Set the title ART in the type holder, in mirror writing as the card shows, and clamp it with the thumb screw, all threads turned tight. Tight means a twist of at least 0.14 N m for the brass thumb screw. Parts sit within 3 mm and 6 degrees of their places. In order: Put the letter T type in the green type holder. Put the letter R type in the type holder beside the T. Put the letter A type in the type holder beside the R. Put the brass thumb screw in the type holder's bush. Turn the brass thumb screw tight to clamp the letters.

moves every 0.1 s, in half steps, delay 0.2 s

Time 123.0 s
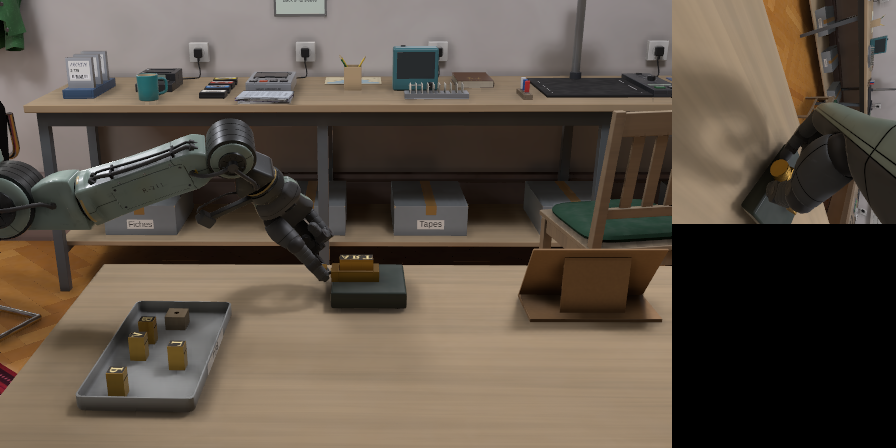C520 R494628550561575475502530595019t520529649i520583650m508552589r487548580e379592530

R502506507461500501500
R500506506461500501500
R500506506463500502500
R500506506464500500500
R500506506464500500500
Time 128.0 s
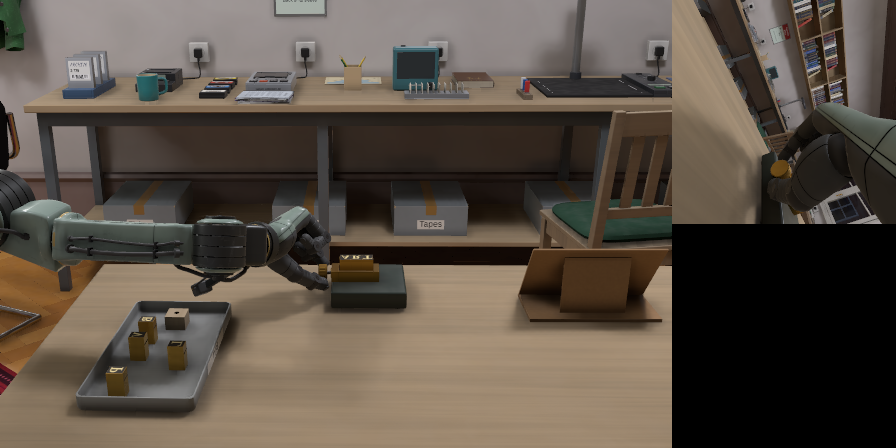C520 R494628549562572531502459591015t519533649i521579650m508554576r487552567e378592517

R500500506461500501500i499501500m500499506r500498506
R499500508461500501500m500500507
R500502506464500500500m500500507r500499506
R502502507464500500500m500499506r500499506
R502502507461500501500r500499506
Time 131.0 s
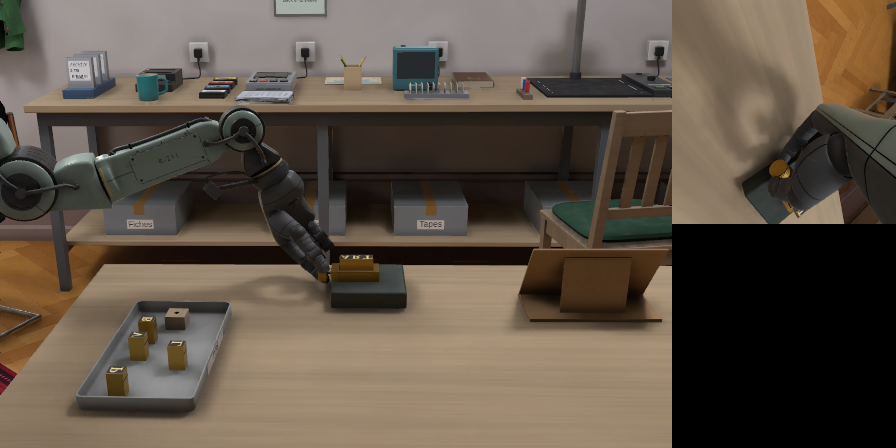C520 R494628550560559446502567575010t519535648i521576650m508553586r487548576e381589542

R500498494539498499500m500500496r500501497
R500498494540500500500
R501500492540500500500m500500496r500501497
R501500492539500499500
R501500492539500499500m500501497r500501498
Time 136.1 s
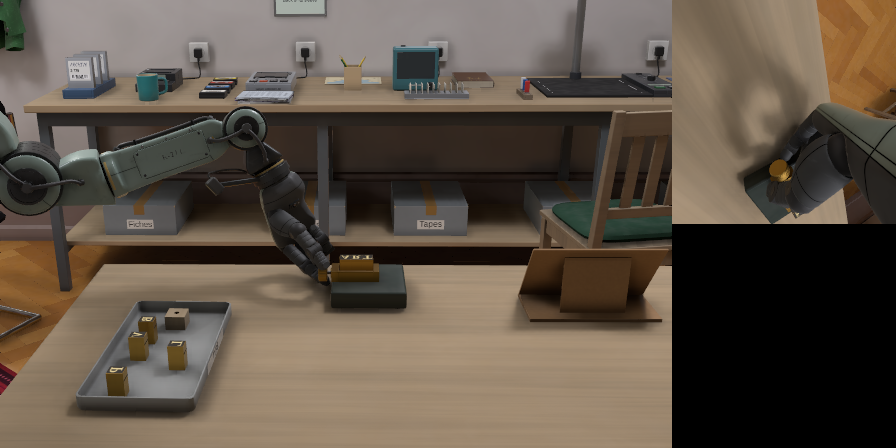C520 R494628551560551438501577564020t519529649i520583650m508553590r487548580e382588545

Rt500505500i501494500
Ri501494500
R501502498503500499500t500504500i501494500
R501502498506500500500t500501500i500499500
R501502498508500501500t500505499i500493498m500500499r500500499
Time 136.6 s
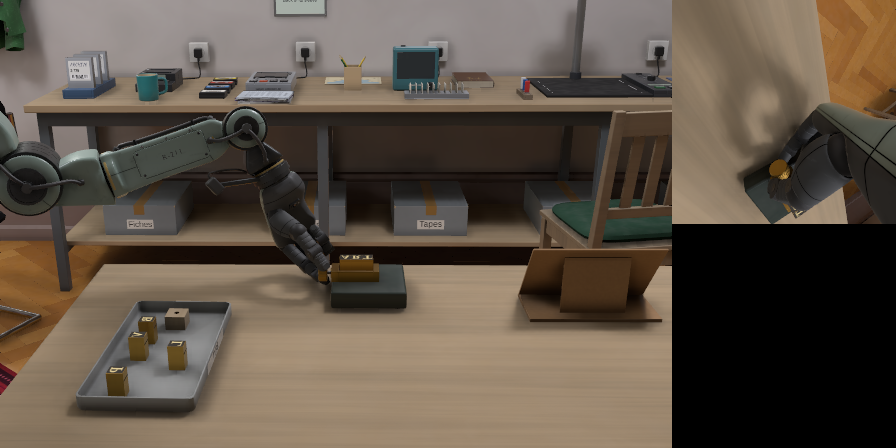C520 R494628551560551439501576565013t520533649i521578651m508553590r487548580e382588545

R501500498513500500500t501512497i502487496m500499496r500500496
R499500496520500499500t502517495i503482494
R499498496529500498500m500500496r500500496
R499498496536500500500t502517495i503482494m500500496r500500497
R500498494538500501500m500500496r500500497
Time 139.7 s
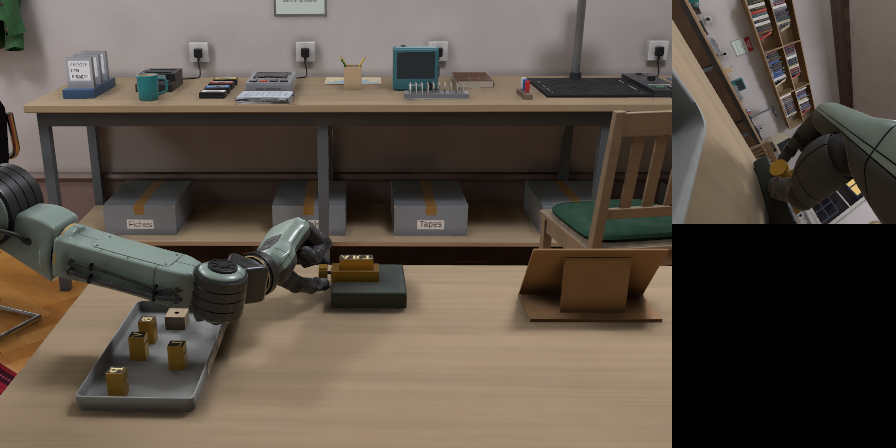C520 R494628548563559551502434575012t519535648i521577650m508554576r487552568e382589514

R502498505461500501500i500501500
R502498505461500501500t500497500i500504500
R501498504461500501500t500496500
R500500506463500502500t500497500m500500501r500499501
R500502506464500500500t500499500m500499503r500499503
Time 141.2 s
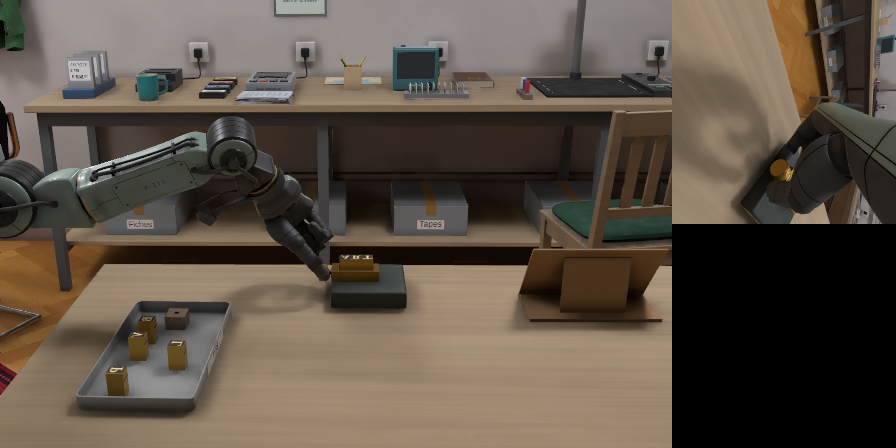C520 R494628550561574473502533594019t519529648i520583650m508552589r487548579e379592532

R498506506463500502500
R500506506463500502500
R501506504462502499500
R501506504464502500500
R499504504478500501500
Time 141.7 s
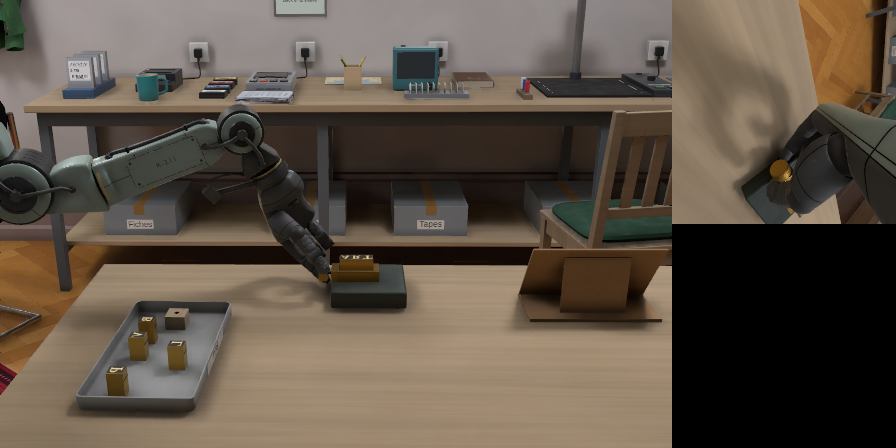C520 R494628550560561448501564577019t519529648i520583650m508552589r487548580e381590540

hold
hold
hold
R502504501t500501500i500498500
Rt500504500i500495500
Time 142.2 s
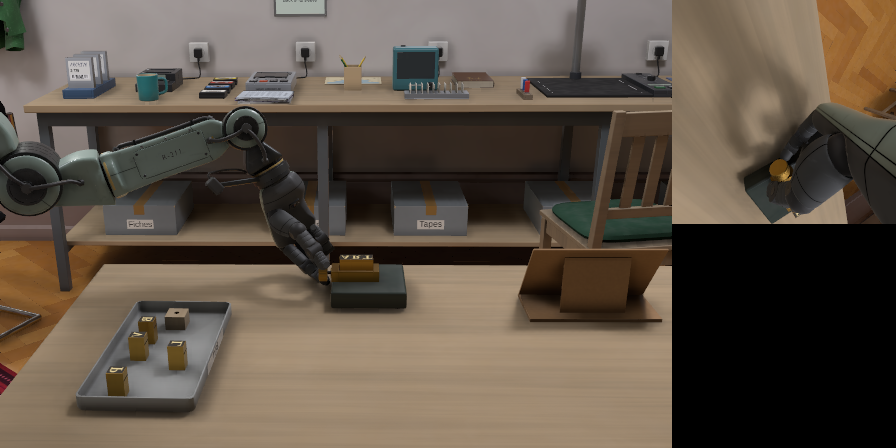C520 R494628550560551438501576564019t519529648i520583650m508552589r487548580e382588545

Rt500504500
R500502500502500501500t500504500i501495500
R500500500504500499500t500504500i501495500
R501500498509500499500t500499500i500495500
R499500497515500499500t500503499i500496499
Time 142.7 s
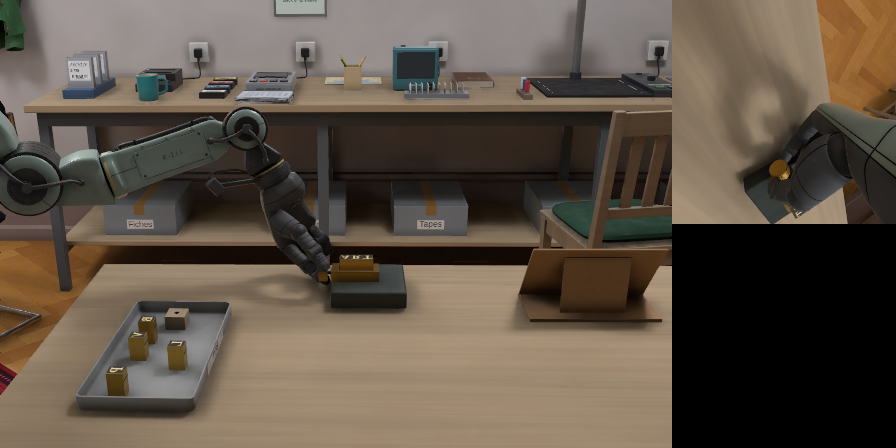C520 R494628551560551439501576565013t519533649i520578650m508552589r487548580e382588545

R499500496519500500500t501510498i501490497m500500497r500500497
R499498496528500499500t502517495i503484494m500499496r500500496
R500498494534500500500t502517495i503483494m500500496
R500498494539500499500t502518495i503482494m500500496r500500497
R498498493539500499500t502517496m500500496r500500497
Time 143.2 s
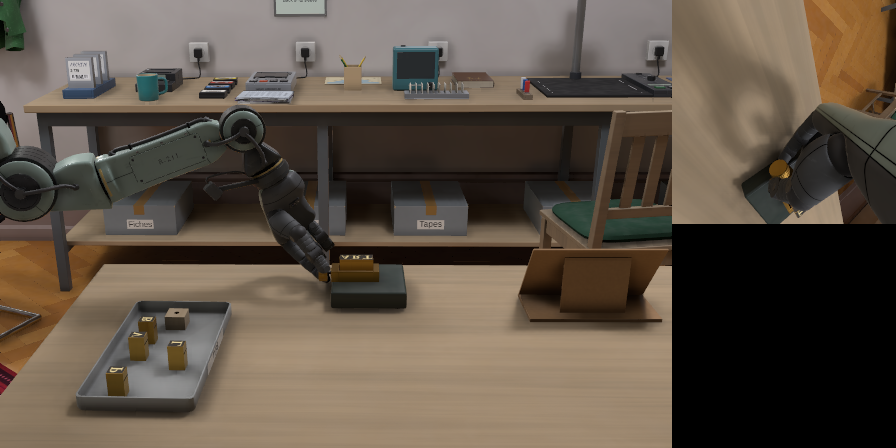C520 R494628550560560448502564577011t519535648i521576650m508552587r487548577e381590541

R498500493539498499500m500500496r500500497
R500500494539498499500m500500496r500501497
R500500494539500499500m500500496r500501497
R500500494540500500500
R500502494540500500500m500501497r500501497
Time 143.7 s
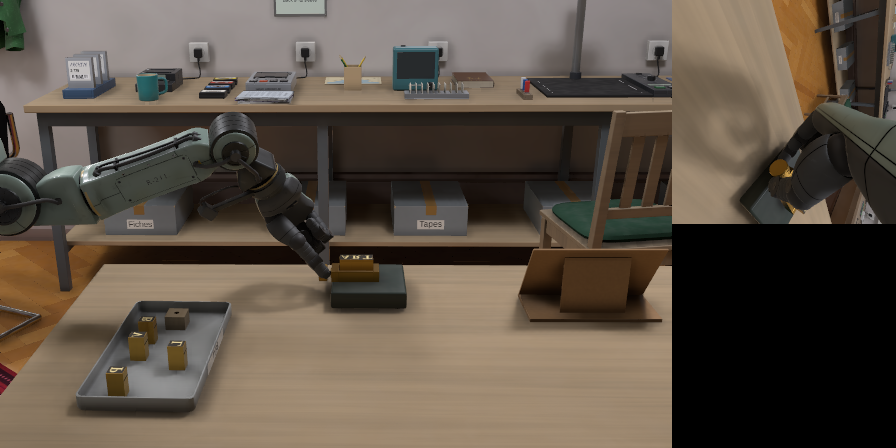C520 R494627550561574473502533594010t519535648i521576650m509552581r487549572e379592532

R498502493539500499500
R498502493539500499500
R499504491539500499500m500501499r499502499
R499504491539500499500
R500504494539498499500
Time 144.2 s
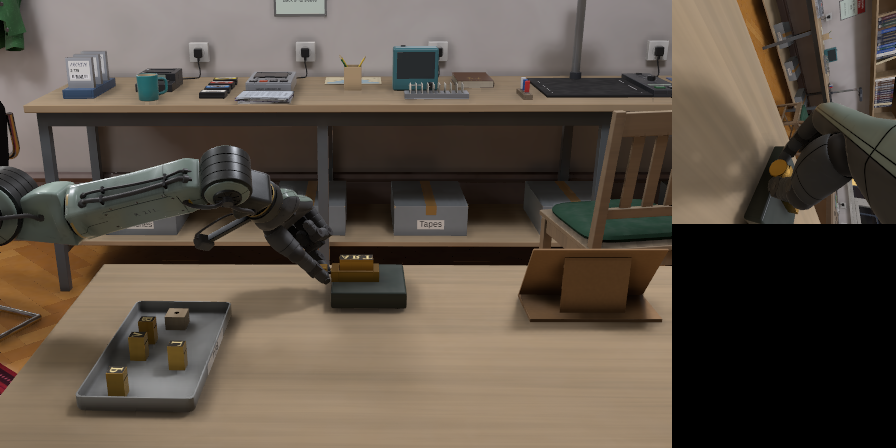C520 R494627549561579502502496600011t520535649i521576650m509553576r487550568e378593524

R500506494539498499500
R500506494539500499500
R500506494539500499500
R499508496539500499500
R499508496539500499500
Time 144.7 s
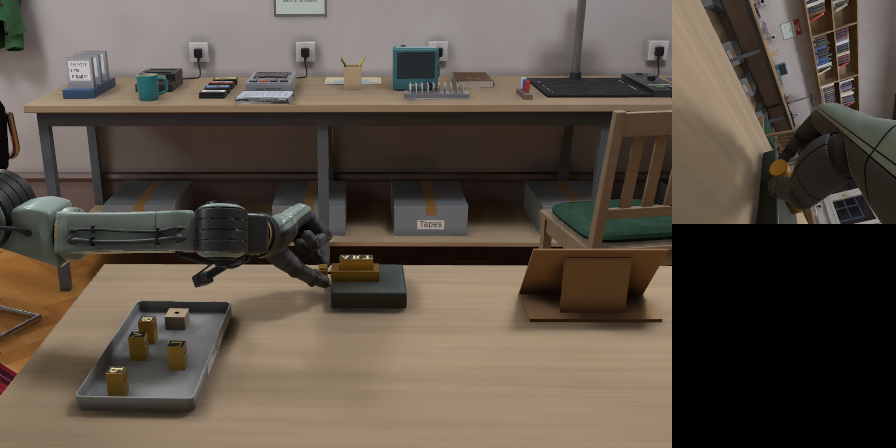C520 R494627549562572531502460591011t520535649i521576650m509554576r486552568e378592518

R499508496534498500500
R501506498522498499500
hold
hold
hold
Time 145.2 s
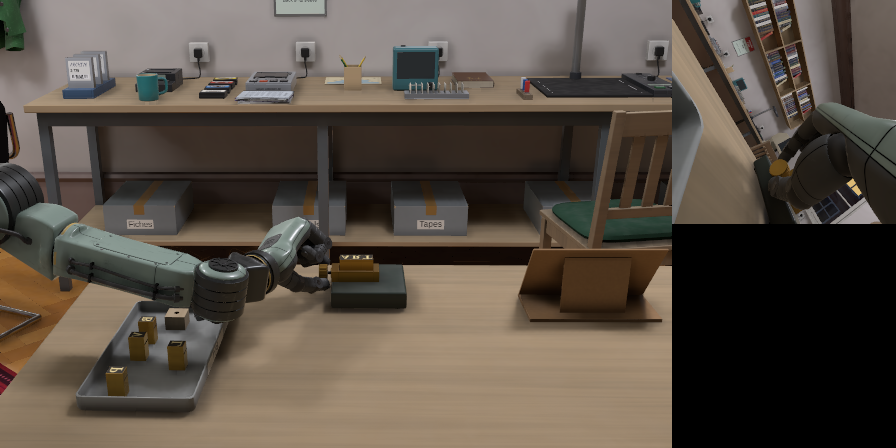C520 R494628548562559552502433574011t520535649i521576650m509554576r486552568e382589513

hold
Rt501509498i502491498
R499504502496500501500t499500500i500499500
R499502504483500500500t500499500i500501500
R500500506468500499500
R502498505461500501500t501499500i500501500
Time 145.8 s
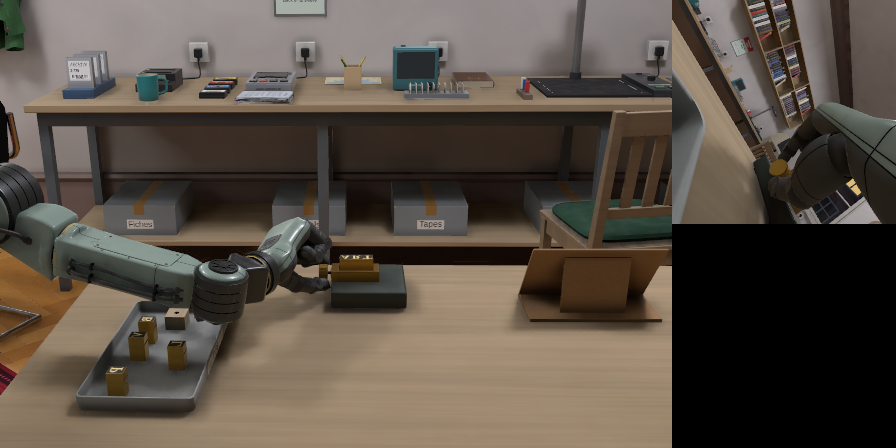C520 R494628548562559551502434575012t520535649i521577650m509554576r486552568e382589513

R501498504461500501500
R501498504464500500500t500496500i499504500
R502498505464500500500
R502500507463500502500m500499503r500499502
R500500506461500501500r500499503
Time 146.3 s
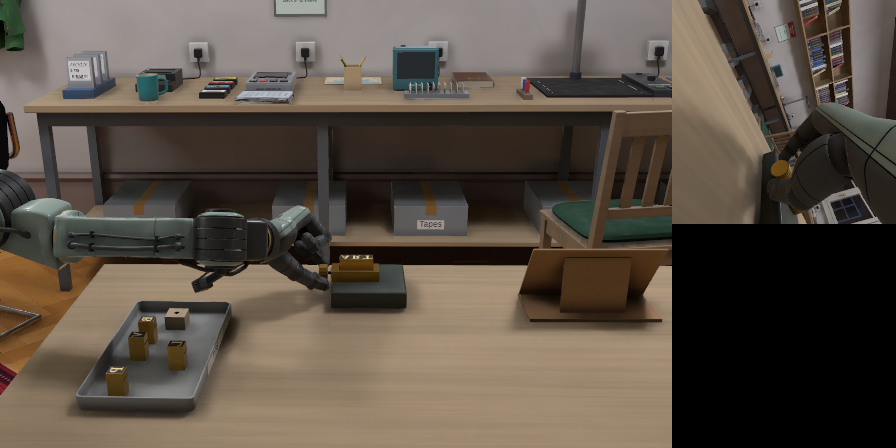C520 R494628549562573529502462593016t520532649i520579650m509554576r486552568e378592518

R499500508461500501500
R500502506463500502500m500500502
R500502506463500502500m500499506r501498505
R502502507461500501500r501499506
R501504509461500501500m499501505r500499506
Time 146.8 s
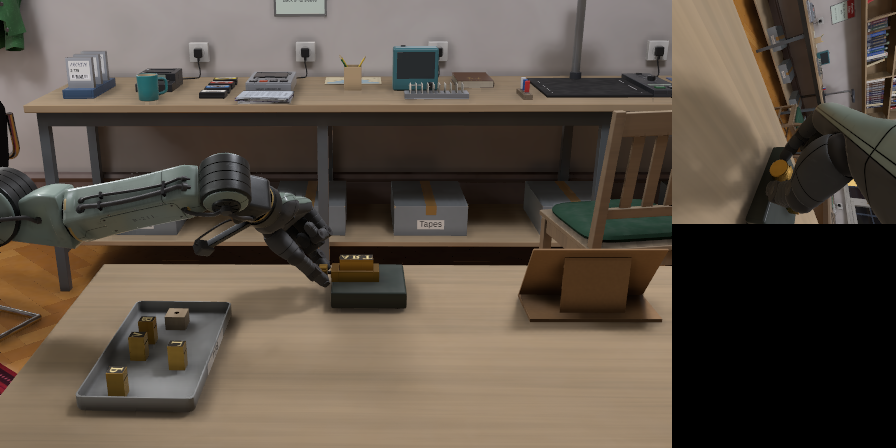C520 R494627549562579501502498600019t520529649i520582650m509553579r486551570e378593524

R499504508463500502500t500501500m499501504r500499504
R500502506463500502500r500499503
R500502506462500499500m500500503
R500504506462500499500
R500506506461502501500m500500502
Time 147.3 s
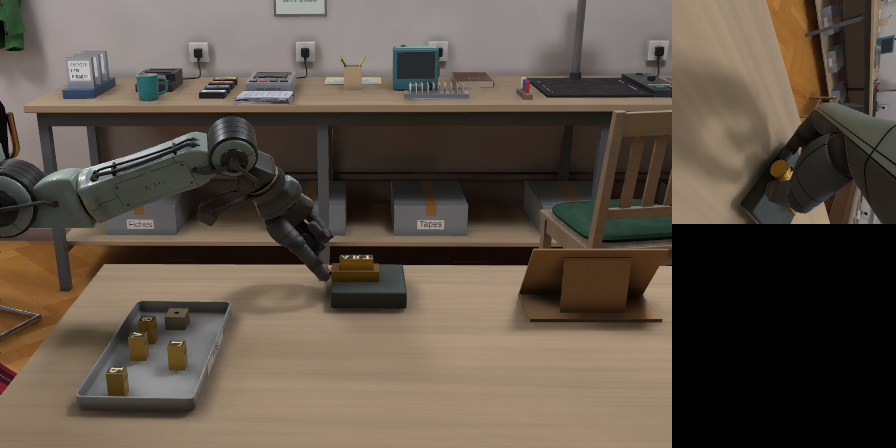C520 R494628550561575473501533594019t520530649i520583650m508553587r487549579e379592532

R502506507463502502500
R500506506463500502500
R500506506461500501500
R500506506464500500500
R499504504478500501500
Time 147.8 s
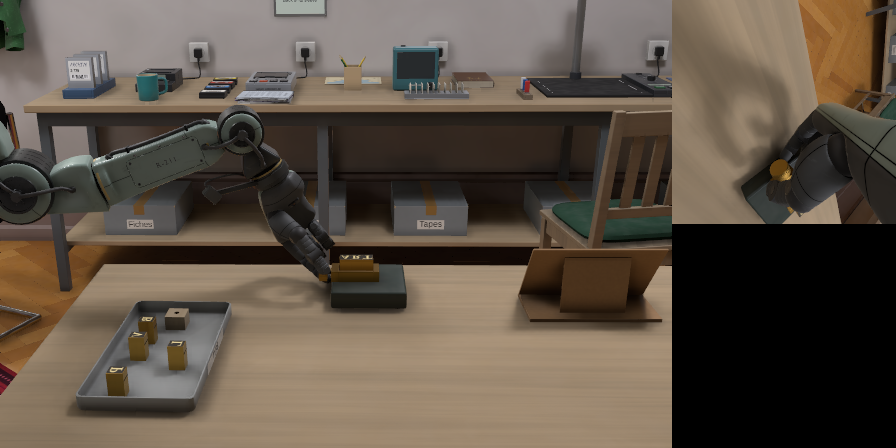C520 R494628550561560448501564576019t520530649i520583650m508553589r487549579e381590541

hold
hold
hold
Rt499502500i500497500
Rt500505500i501494500
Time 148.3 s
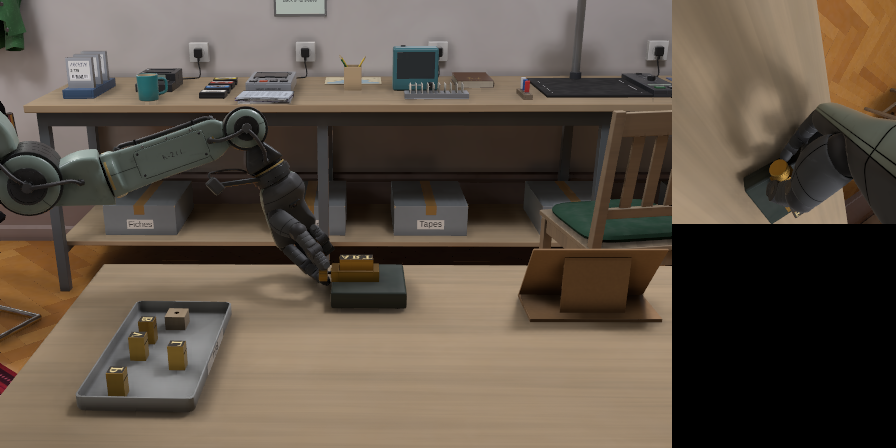C520 R494628551560551438501577564019t520530649i520583650m508553589r487549579e382588545

R500504500502500501500t500505500i501494500
Rt500505500i501494500
R501502498504500499500t500501500i500499500
R501502498509500499500t501507498i501493498m500500499r500500499
R501500498513500498500t501514496i502486496m500500496r500500496
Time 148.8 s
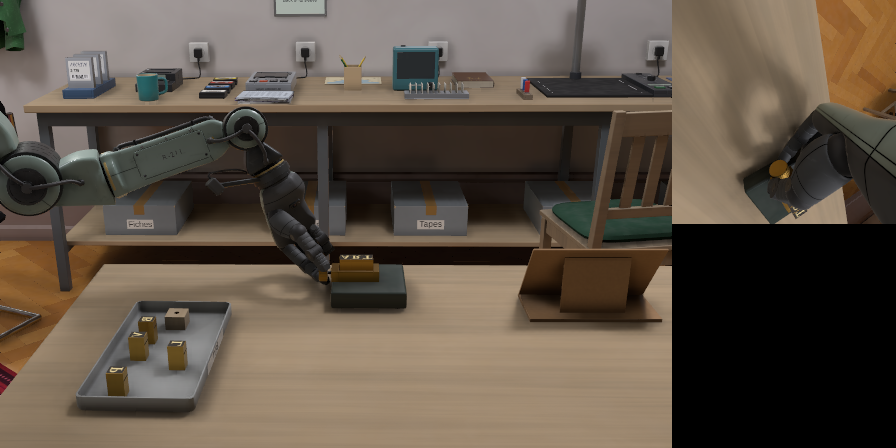C520 R494628551560552439501576565012t519534649i521577651m508553589r487549579e382588544

R501500496519500500500t502518494i503482494
R499498496530500500500t502517495m500500496r500500496
R500498494537500498500t502518495i502482494m500500496r500500497
R500498494539500499500m500500496r500500497
R500498494539500499500m500500496r500501497
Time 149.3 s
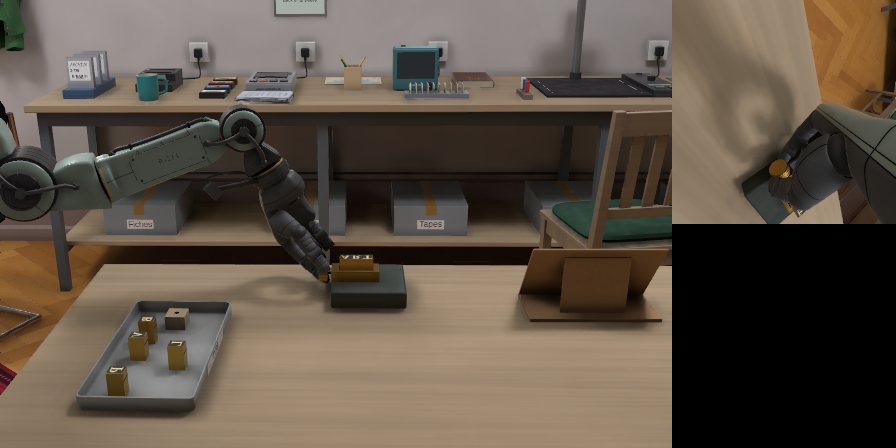C520 R494628550560560448502564577010t519535648i522576650m508553585r487549575e381590541

R500500494539500499500
R500500494539500499500m500500497r500501497
R500500494539498499500m500500497r500501497
R500500494539498499500
R501502492539500499500m500501497r500501498
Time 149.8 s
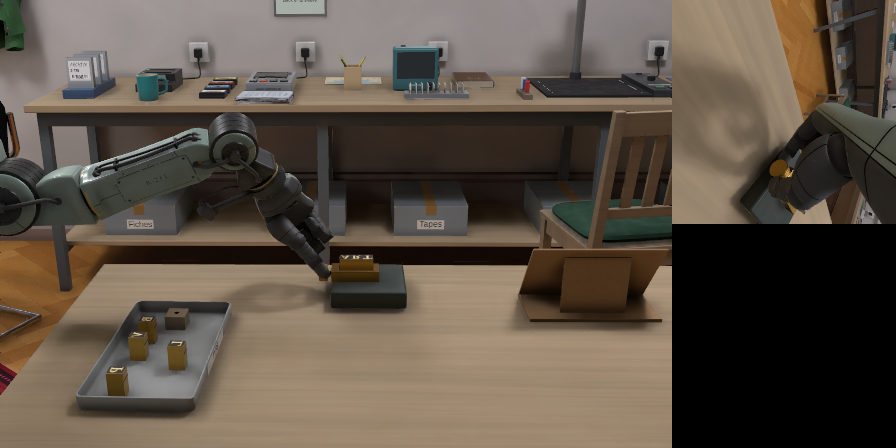C520 R494627550561575473502532595010t519535648i521576650m508553579r487550570e379592532

R501502492539500499500
R500502494539500499500
R500504494539500499500
R501504492539500499500
R500504494539500499500
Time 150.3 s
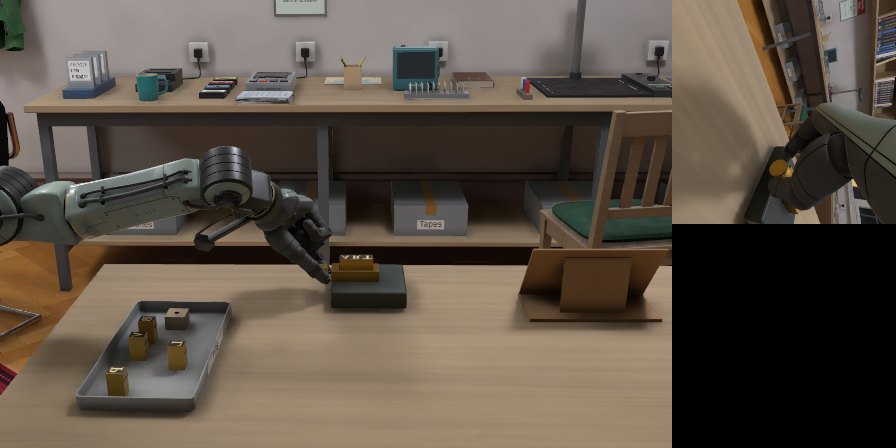C520 R494627549562579502502496600011t519535648i521576650m508554575r487551567e378593524

R500504494539500499500
R500506494539500499500
R500506494539500499500
R500508494539500499500
R500508494539498499500
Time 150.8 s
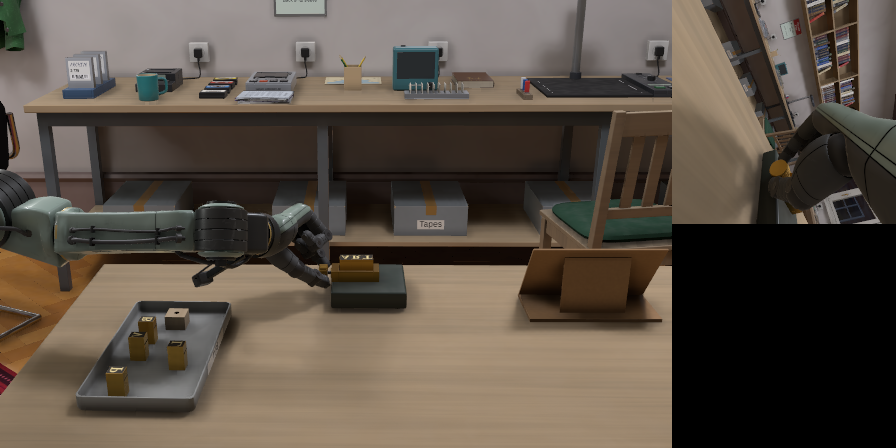C520 R494627549562572530502460591011t519535648i521576650m508554575r487551567e378592518

R501508496534500500500
R501506498522500499500
hold
hold
Rt502513497i502486496
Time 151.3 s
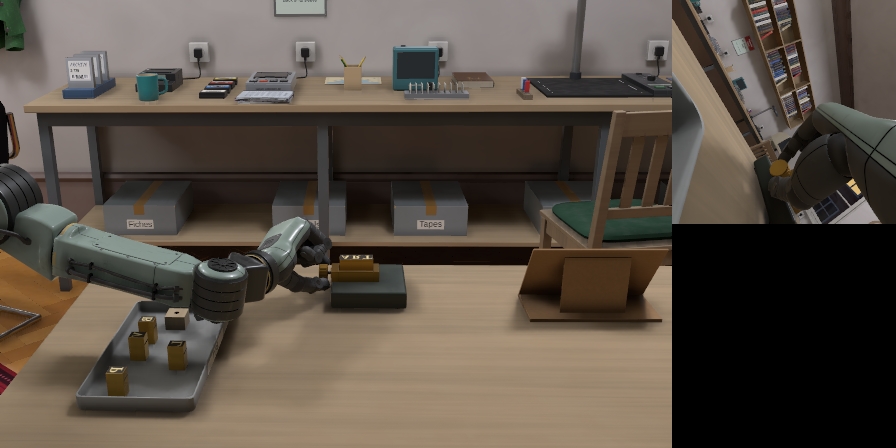C520 R494628548563558552501433574011t519535648i521576650m508554575r487551567e382589513

R502502501496500501500t501505499i501495499
R501502503483500500500t500499500i500501500
R500500506468500501500
R500500506463500502500
R501498504463500502500t500499500i500501500
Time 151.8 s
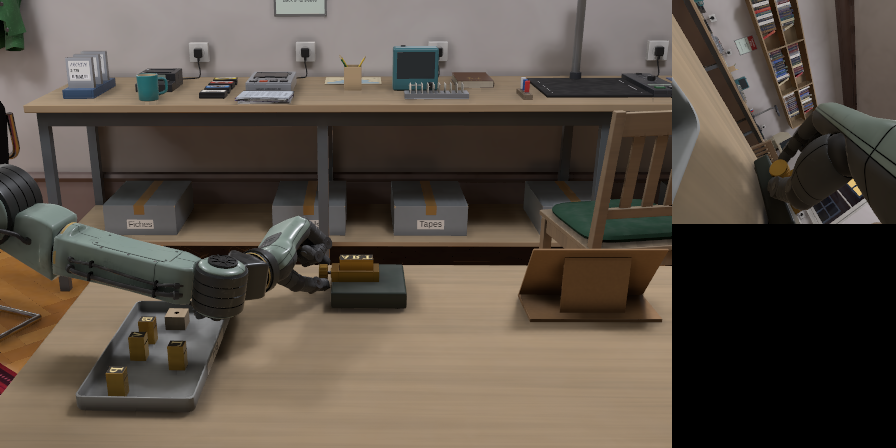C520 R494628548563563546502440580013t520534649i521578650m508554575r487551567e380591515

R501498504461500501500t500497500i500503500
R502498505462500499500t500496500i499504500
R502500507462500499500
R500500506463500502500
R499500508463500502500
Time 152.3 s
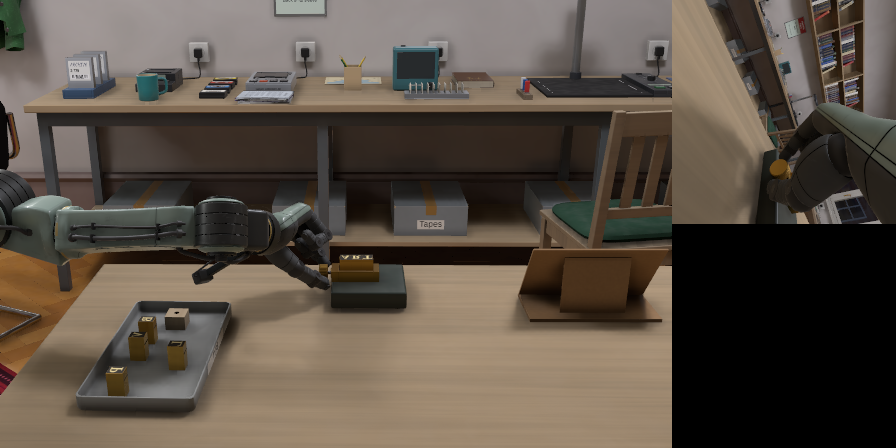C520 R494627549562575523502469595017t520531649i520581650m508554575r487551567e378593519

R499502508461500501500m500500501r500499501
R500504506461500501500m500499506r500498506
R502502507463500502500m500498509r500497508
R501502509463500502500t500501500m500499509r500498507
R500502506461500501500m500500506r500500506
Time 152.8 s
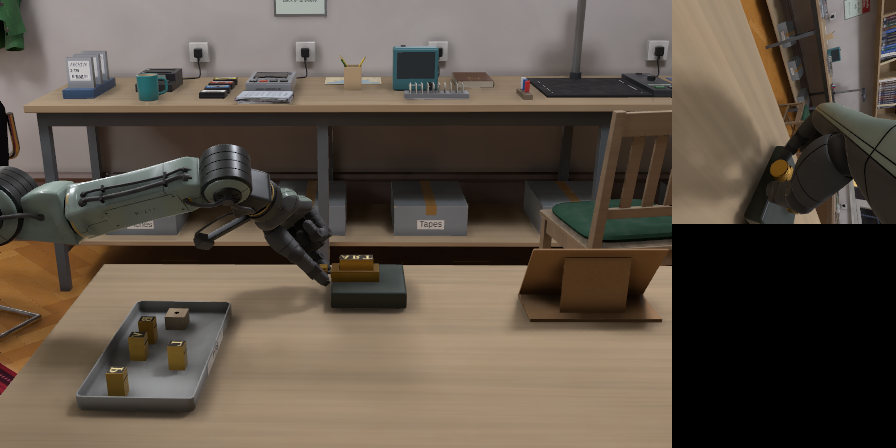C520 R494627549562579495502505600020t520529649i520582650m508554577r487550569e378593525

R500504506461500501500m500499504
R502504507463500502500m500500503
R502504507463500502500r500500501
R500506506461500501500m500501502r500500501
R500506506462500499500
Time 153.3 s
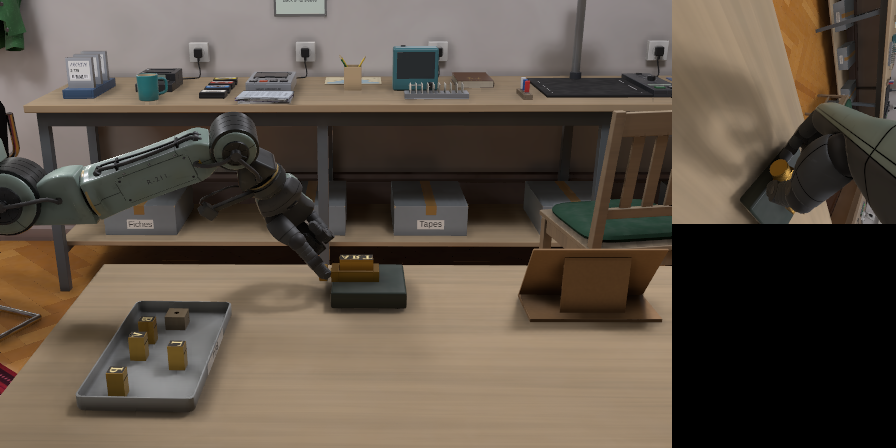C520 R494627550561572468501540592018t520530649i520583650m508551588r487549579e380591533

R500506506462500499500
R500506506463502502500
R501506504465502502500
R501504504478500501500
hold
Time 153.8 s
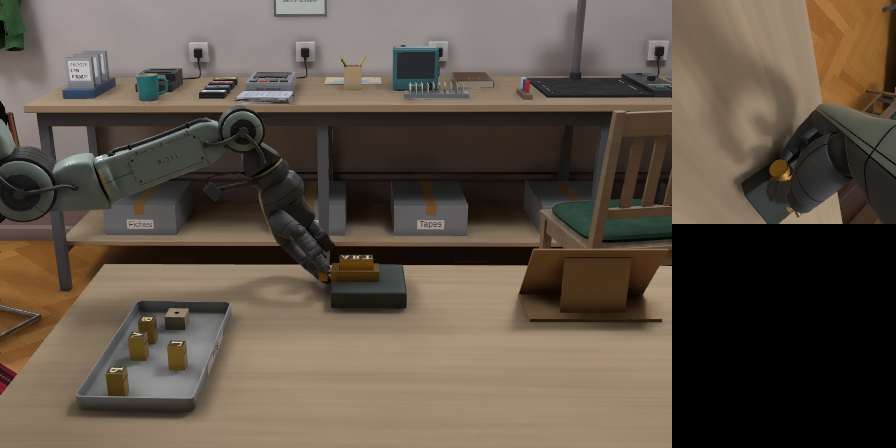C520 R494628550560556444501570572018t520530649i520583650m508552589r487549579e382589542

hold
R501502498500500500500
hold
Rt500501500i501497500
Rt500505500i501494500
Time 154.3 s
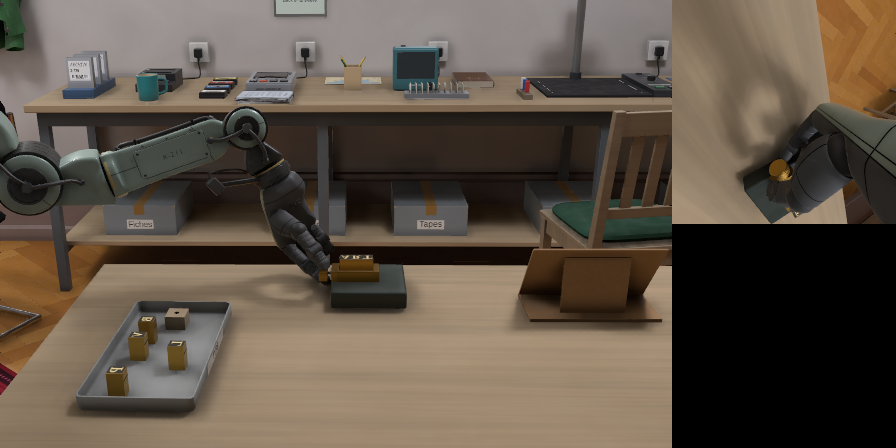C520 R494628551560551438501577564018t520530649i520583650m508552589r487549579e382588545

Ri501494500
R498502499502500501500t499504500i500494500
R498502499503500499500t499500500i500498500
R501502498504500499500t501507498i501492497m500500498r500500499
R501502498508500501500t502514496i503485495m500499496r500500496
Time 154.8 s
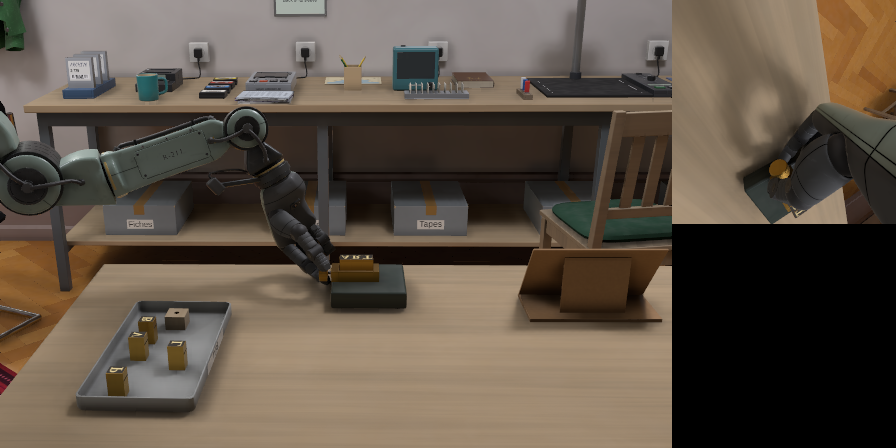C520 R494628551560551439501576565012t520533649i521578651m508552590r487549579e382588545

R501500498513500500500t502518495i503482494
R499500497520500499500m500500496r500500496
R499498497528500499500m500500496r500500497
R498498495536500500500m500500496r500500497
R498498493539500499500m500500496r500501497
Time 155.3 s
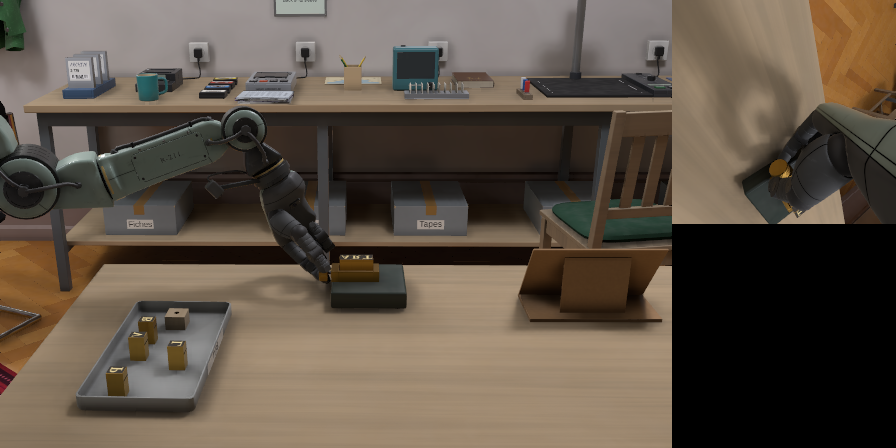C520 R494628550561557444502569572010t520535648i521576650m508552585r487549575e381589542

R500498494539500499500
R500498494539500499500m500500496r500501497
R498500493539500499500
R498500493539498499500m500501497r500501497
R500500494539498499500
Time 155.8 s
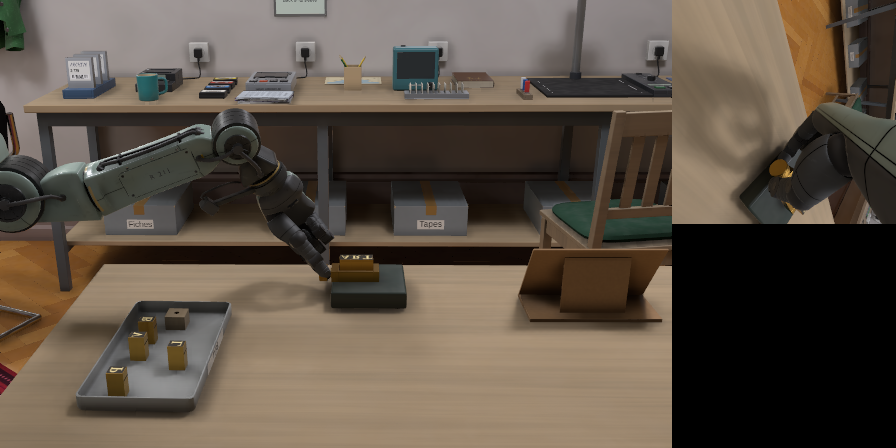C520 R494627550561572467502539592010t519535648i521576650m509552579r487550571e380591533

R500502494539500499500
R498502493539500499500
R498502493539500499500
R499504491539500499500
R499504491539500499500
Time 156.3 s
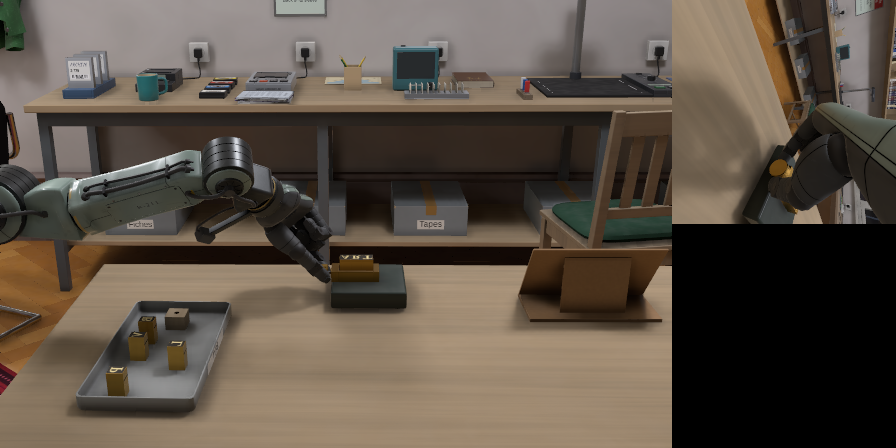C520 R494627549562579496502504600010t519535648i521576650m509553576r487551568e378593525

R498504493539500499500
R500504494539498499500
R500506494539498499500
R500508494539500499500t504516496m500501499r500501499
R501510496540500500500
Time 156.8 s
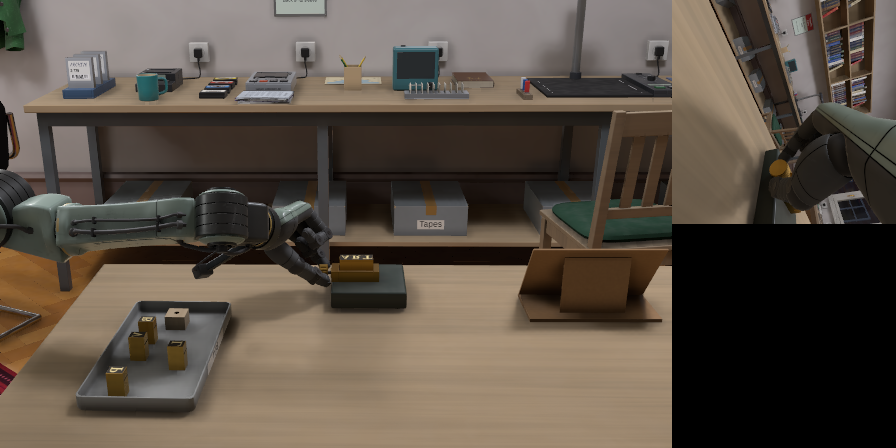C520 R494627549562574525502467594010t519535648i521576650m509553576r487551568e378593519

R503512497540498500500
R501510496536498500500
R503510499522500499500
hold
hold
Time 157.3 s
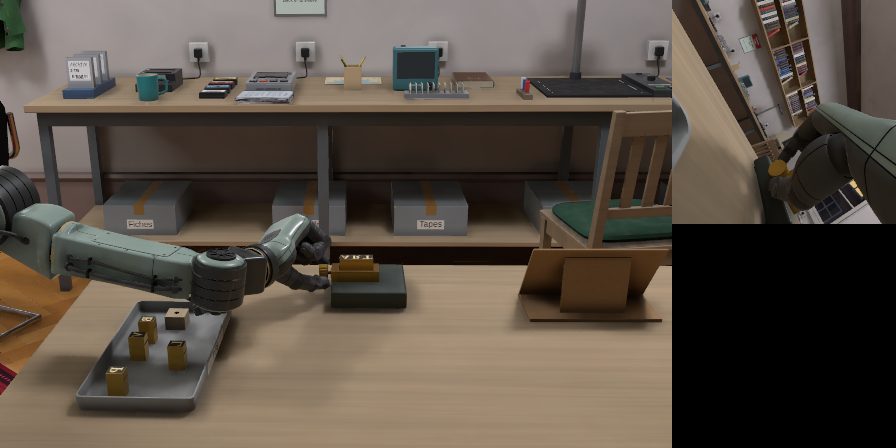C520 R494627548563560550502435576010t519535648i521576650m509554575r487552567e381589514

Rt503512497i501487496
R503506503495498502500t501504499i500496499
R502504507482498502500t500499500i500501500
R501504509468500501500
R501502509461500501500t500499500
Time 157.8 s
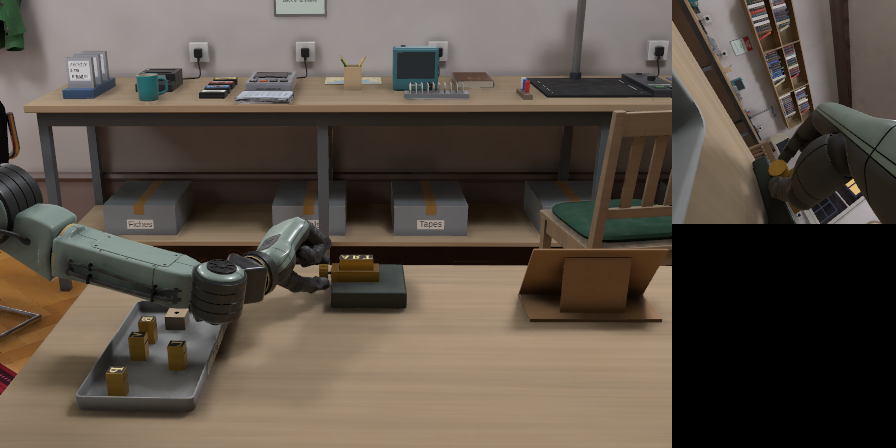C520 R494627548563559551502434575011t519535648i521577650m509554575r487552567e382589513

R502498507461500501500i500501500
R502500507461500501500t500497500i500503500
R501500504461500501500t500496500i500504500
R500498506461500501500t499496500i500502500
R502500507461500501500
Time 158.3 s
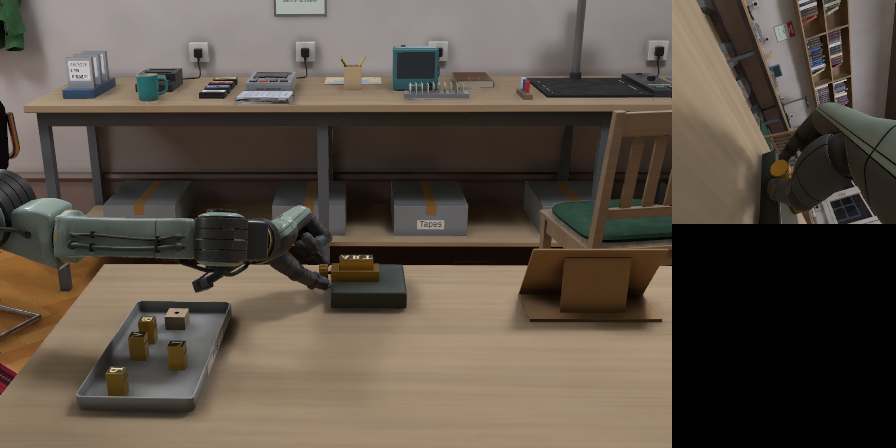C520 R494628549562573529502462593015t520533648i521579650m509554575r487552567e378592518

R502502507464500500500
R500502506464500500500i500501500m500499502r500499502
R500502506461500501500t500501500m500499507r500498506
R499502508461500501500i499501500r500499507
R499502508463500502500m499500507r500499507
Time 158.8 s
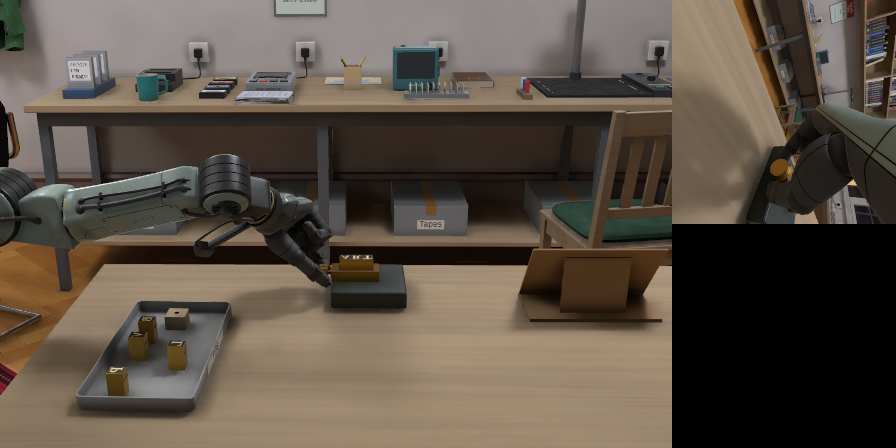C520 R494627549562579501502497600020t519529648i521582650m509554576r487551567e377593524

R499504508463500502500m499500507r500499506
R502504507461500501500m500500506r500499505
R502504507461500501500m500500504r500499503
R500502506463500502500
R500504506463500502500
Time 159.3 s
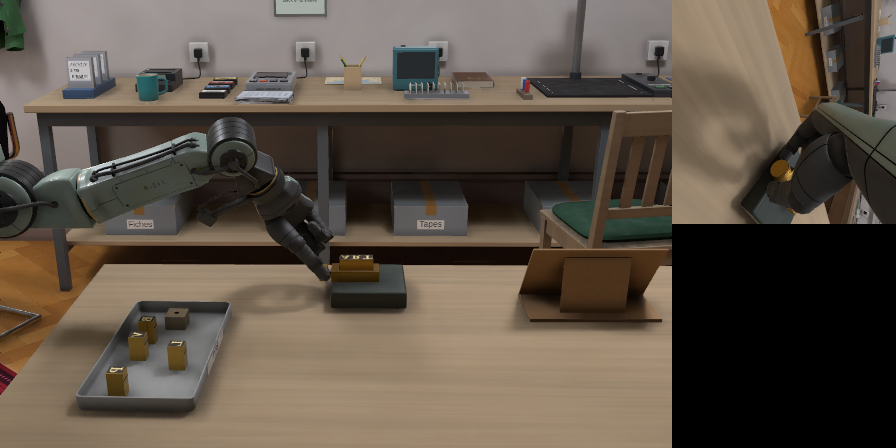C520 R494628550561574473502533594019t519530648i520583650m508552587r487549578e379592532

R500506506461500501500
R500508506461500501500
R500506506464502500500
R501506504466502500500
R501504503478500501500
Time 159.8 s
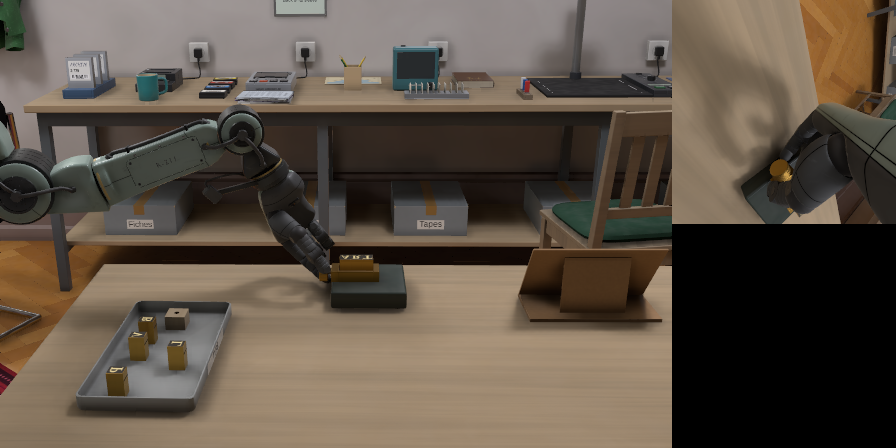C520 R494628550561560448501565576019t519530648i520583650m508552589r487548579e381590541

R499502502
hold
R500502500500500500500
Rm500500501
Rt500501500i500497500
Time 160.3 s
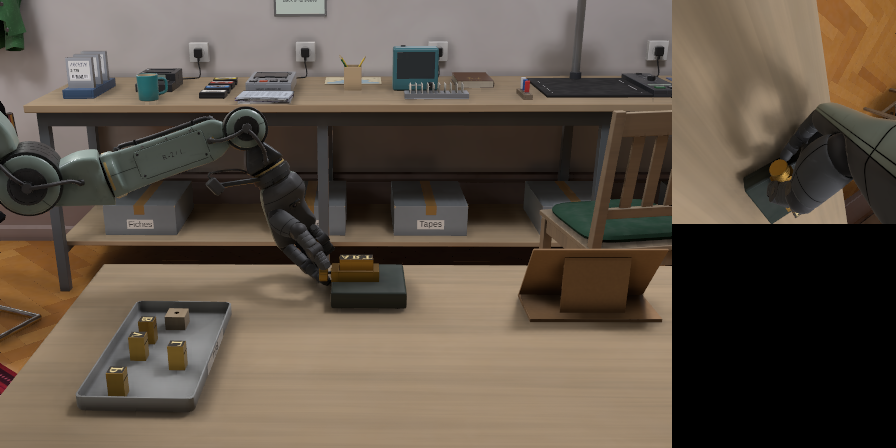C520 R494628551560551439501576565019t519530648i520583650m508552589r487548579e382588545

Rt501504500i501494500
hold
Rt500504500i501494500
R500502500502500501500t500503500i500499500
R501502498504500499500t500502500i500496499
